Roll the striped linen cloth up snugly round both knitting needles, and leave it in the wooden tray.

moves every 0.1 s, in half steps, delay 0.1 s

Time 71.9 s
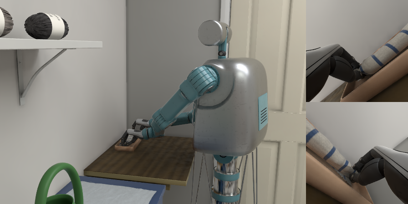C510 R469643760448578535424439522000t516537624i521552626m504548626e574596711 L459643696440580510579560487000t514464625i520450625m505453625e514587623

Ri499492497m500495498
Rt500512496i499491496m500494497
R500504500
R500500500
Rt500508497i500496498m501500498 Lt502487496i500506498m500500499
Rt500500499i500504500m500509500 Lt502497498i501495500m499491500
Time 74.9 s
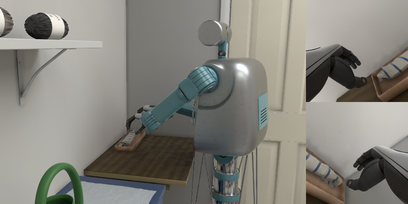C510 R483619752456583534419447524038t515520624i521573625m504574625e595602717 L473619687449585509584552486038t515479624i521427626m504427625e501586608

hold
hold
hold
hold
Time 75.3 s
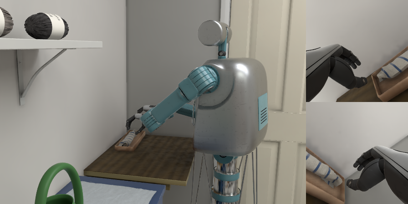C510 R483619752456583534419447524038t515520624i521573625m504574625e595602717 L473619687449585509584552486038t515479624i521427626m504427625e501586608

done
